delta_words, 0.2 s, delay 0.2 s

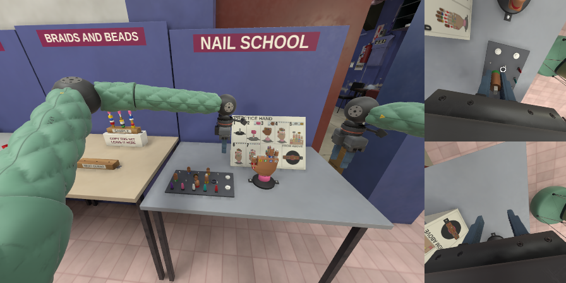R 513 340 520, 0 100 0, -11 0 -99, 53. L 56 348 634, 0 100 0, -9 0 -100, 18. Camera 521, 0 44 90, 100 0 0

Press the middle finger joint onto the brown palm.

R right 0 L right 97 up 27 near 15 tipaway 0 close 18
